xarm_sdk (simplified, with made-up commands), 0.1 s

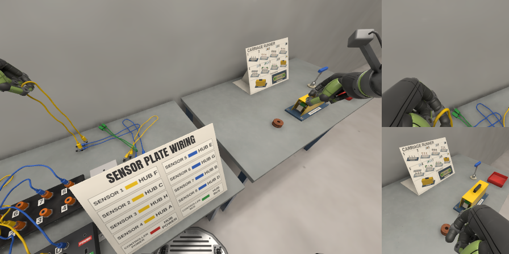R 468 -361 340, 29 37 -88, 77 -63 -1, 11, tips 17 29 106, 17 65 108, 6 44 74, -10 40 66, -22 39 60. L 455 445 381, 20 -38 -90, -87 -49 1, 0, tips 17 -38 106, 20 -48 107, 7 -45 63, -10 -43 56, -22 -42 51. Base. Head 0 48. Camera 101 0 620, 67 0 -74, 0 -100 0
right.set_servo_cartesian([468.3, -360.9, 340.2, -179.5, -28.0, 50.4])
right.set_gripper_position(93)
right.move_thumb(17.4, 29.0, 106.0)
right.move_index(17.5, 65.3, 107.6)
right.move_middle(6.0, 43.7, 73.7)
right.move_ring(-10.0, 40.3, 65.8)
right.move_little(-21.6, 39.0, 59.5)
left.set_servo_cartesian([454.9, 444.8, 380.6, 179.3, -25.8, -60.3])
left.set_gripper_position(0)
left.move_thumb(17.4, -37.9, 105.7)
left.move_index(19.8, -47.6, 106.9)
left.move_middle(6.7, -45.2, 62.7)
left.move_ring(-9.8, -42.7, 55.9)
left.move_little(-22.0, -41.6, 50.8)
base.move(0.0, 0.0, 0.0)
head.move(0.0, 48.1)

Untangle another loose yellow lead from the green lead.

right.set_servo_cartesian([468.2, -360.6, 340.4, -179.5, -27.9, 50.4])
right.move_thumb(17.4, 28.9, 106.0)
right.move_index(17.4, 64.9, 107.5)
right.move_middle(6.0, 43.8, 74.0)
right.move_ring(-10.0, 40.3, 65.6)
right.move_little(-21.5, 39.2, 59.3)
left.set_servo_cartesian([453.0, 450.9, 333.5, 179.3, -25.8, -60.3])
left.move_thumb(19.4, -52.8, 96.7)
left.move_index(23.2, -34.3, 97.0)
left.move_middle(6.7, -44.4, 62.8)
left.move_ring(-9.9, -42.8, 55.6)
left.move_little(-21.4, -40.8, 51.6)
base.move(0.0, -0.1, 0.0)
head.move(-0.1, 48.0)
